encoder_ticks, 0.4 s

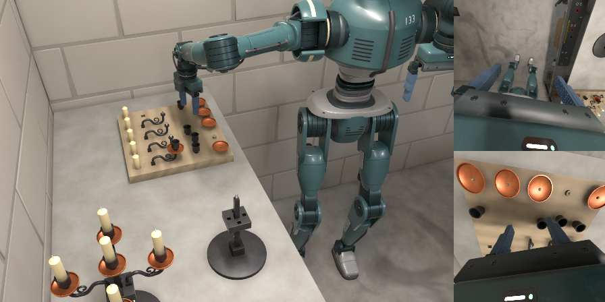R joints 102 52 102 112 93 69 73, -35 -585 979, 2 -2 -100, 84 54 1, 66. L joints 117 13 -89 85 -64 99 -105, 417 -4 1257, 0 0 -100, 0 -100 0, 110. Torso joints 495. Base. Camera 1214 -563 1780, -77 7 -63, 10 99 -2
3206,2642,3208,3327,3103,2829,2878,66,3380,2191,1039,3018,1319,3173,855,110,495,0,0,2048

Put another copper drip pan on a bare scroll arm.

3191,2828,3202,3285,3110,2833,2546,66,3379,2191,1039,3018,1319,3173,854,110,495,0,0,2048
